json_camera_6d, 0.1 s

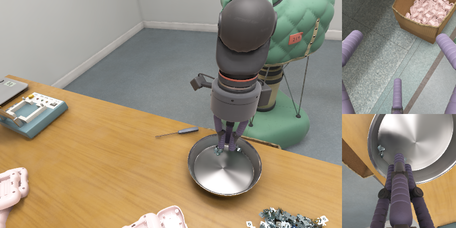R 122 62 448, 6 78 62, -33 60 -73, 12. L 732 -184 509, -64 72 28, -47 -65 60, 102. Camera 1171, -14 -72 -68
{"right": {"position": [0.122, 0.062, 0.448], "rotation": [0.944, 0.159, -0.291, -0.326, 0.602, -0.729], "gripper": 0.012}, "left": {"position": [0.732, -0.184, 0.509], "rotation": [-0.611, -0.254, -0.750, -0.467, -0.650, 0.600], "gripper": 0.102}}

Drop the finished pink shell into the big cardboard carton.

{"right": {"position": [0.113, 0.064, 0.455], "rotation": [0.982, 0.065, -0.179, -0.178, 0.645, -0.743], "gripper": 0.012}, "left": {"position": [0.732, -0.184, 0.509], "rotation": [-0.611, -0.255, -0.750, -0.466, -0.649, 0.601], "gripper": 0.102}}
